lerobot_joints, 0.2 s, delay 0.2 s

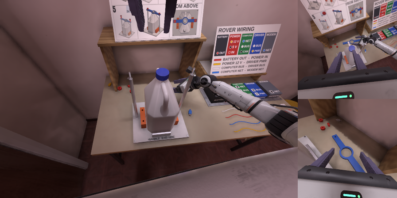R joints 37 45 -48 75 -102 35 -28, 644 -264 73, 62 43 -66, 56 -83 0, 104. L joints 131 8 -78 98 -82 90 75, 401 -78 530, 55 -19 -81, -33 -94 0, 42. Torso joints 371. Base. Head -11 52. Camera 144 -15 614, 61 -12 -78, -20 -98 0
{"right_j1.pos": 37.4, "right_j2.pos": 45.4, "right_j3.pos": -48.0, "right_j4.pos": 74.6, "right_j5.pos": -101.6, "right_j6.pos": 34.7, "right_j7.pos": -27.8, "right_grip.pos": 81, "left_j1.pos": 130.6, "left_j2.pos": 8.2, "left_j3.pos": -78.4, "left_j4.pos": 97.7, "left_j5.pos": -81.9, "left_j6.pos": 90.3, "left_j7.pos": 74.8, "left_grip.pos": 33, "t1.pos": 371.3, "forward.pos": 0.0, "left.pos": 0.0, "turn_left.pos": 0.0, "pan.pos": -11.4, "tilt.pos": 51.6}

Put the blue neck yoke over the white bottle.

{"right_j1.pos": 36.3, "right_j2.pos": 44.8, "right_j3.pos": -47.9, "right_j4.pos": 74.1, "right_j5.pos": -101.9, "right_j6.pos": 32.5, "right_j7.pos": -28.1, "right_grip.pos": 81, "left_j1.pos": 130.6, "left_j2.pos": 8.2, "left_j3.pos": -78.4, "left_j4.pos": 97.7, "left_j5.pos": -81.9, "left_j6.pos": 90.3, "left_j7.pos": 74.8, "left_grip.pos": 33, "t1.pos": 371.3, "forward.pos": 0.0, "left.pos": -0.2, "turn_left.pos": 0.0, "pan.pos": -11.4, "tilt.pos": 51.6}
